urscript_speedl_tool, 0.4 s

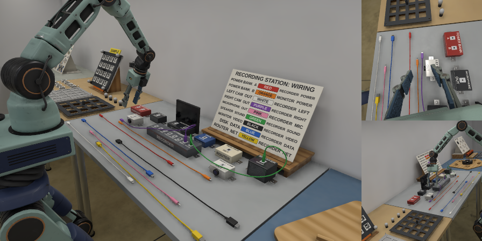R -245 400 1244, -33 90 27, 62 -1 79, 60. Base. Camera 533, 1 37 93, 100 -3 0

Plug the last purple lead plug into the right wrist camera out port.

speedl(in_tool([0.072, 0.006, 0.146, 0.03, 0.27, -0.05]), a=5)
rq_move(144)
set_base([0.000, 0.000, 0.000])
